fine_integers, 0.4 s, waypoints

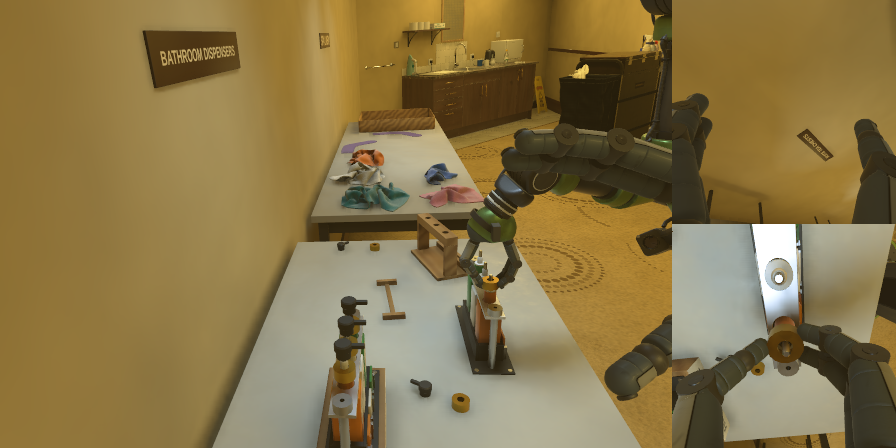R 427 -87 182, -3 1 -100, -100 0 3, 24, tips 0 -21 145, 12 20 147, -12 19 146. L 512 495 521, 96 28 -8, -25 64 -73, 126, tips 0 75 145, 12 -74 147, -12 -74 147. Base. Camera 626 767 653, 11 -92 -37, -99 -10 -7
42657,-8683,18154,22101,-22135,-416,2363,0,-2120,14483,1151,1987,14653,-1151,1920,14595,51169,49549,52107,-8744,14219,-4010,12610,0,7517,14544,1152,-7408,14654,-1151,-7408,14654,0,0,0

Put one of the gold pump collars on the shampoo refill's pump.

42640,-8641,16886,22098,-22134,-412,894,0,-977,14143,1152,1022,14392,-1151,1002,14293,51181,49559,52098,-8740,14242,-3989,12610,0,7519,14542,1151,-7410,14652,-1151,-7410,14652,0,6,2
